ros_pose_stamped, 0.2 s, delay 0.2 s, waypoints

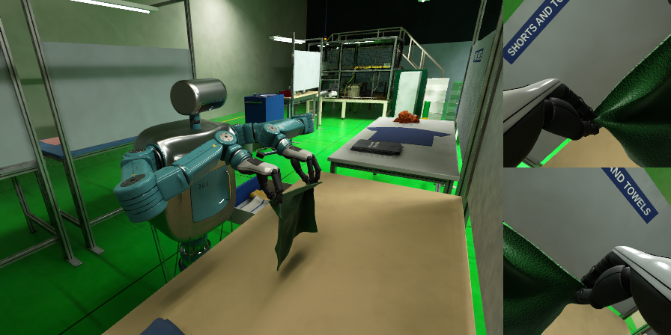R 526 -105 1094, 42 0 -91, 91 -2 42, 0, tips 16 37 125, 21 50 126, 3 49 126. L 527 103 1076, 42 1 -91, -91 -2 -42, 1, tips 14 -37 125, 21 -53 126, 3 -54 127. Base. Camera 893 -675 1435, -58 74 -34, 79 61 -3
right_pose: {position: {x: 0.5264, y: -0.1054, z: 1.0939}, orientation: {x: 0.697, y: 0.684, z: 0.154, w: 0.153}}
right_gripper: {position: 0.0000}
right_thumb: {thumb_x: 0.0157, thumb_y: 0.0367, thumb_z: 0.1251}
right_index: {index_x: 0.0208, index_y: 0.0503, index_z: 0.1256}
right_middle: {middle_x: 0.0034, middle_y: 0.0493, middle_z: 0.1265}
left_pose: {position: {x: 0.5265, y: 0.1027, z: 1.0757}, orientation: {x: -0.698, y: 0.683, z: -0.152, w: 0.154}}
left_gripper: {position: 0.0011}
left_thumb: {thumb_x: 0.0138, thumb_y: -0.0374, thumb_z: 0.1253}
left_index: {index_x: 0.0215, index_y: -0.0531, index_z: 0.1263}
left_middle: {middle_x: 0.0034, middle_y: -0.0539, middle_z: 0.1273}
base: {forward: 0.0000, left: 0.0000, turn_left: 0.000}

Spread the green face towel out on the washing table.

right_pose: {position: {x: 0.6029, y: -0.1076, z: 1.0948}, orientation: {x: 0.681, y: 0.678, z: 0.195, w: 0.197}}
right_thumb: {thumb_x: 0.0204, thumb_y: 0.0774, thumb_z: 0.1031}
right_index: {index_x: 0.0185, index_y: 0.0234, index_z: 0.1106}
right_middle: {middle_x: 0.0054, middle_y: 0.0346, middle_z: 0.1176}
left_pose: {position: {x: 0.6032, y: 0.1036, z: 1.0761}, orientation: {x: -0.681, y: 0.678, z: -0.195, w: 0.197}}
left_gripper: {position: 0.0000}
left_thumb: {thumb_x: 0.0203, thumb_y: -0.0776, thumb_z: 0.1035}
left_index: {index_x: 0.0184, index_y: -0.0248, index_z: 0.1112}
left_middle: {middle_x: 0.0054, middle_y: -0.0369, middle_z: 0.1172}
base: {forward: -0.0001, left: 0.0000, turn_left: 0.000}
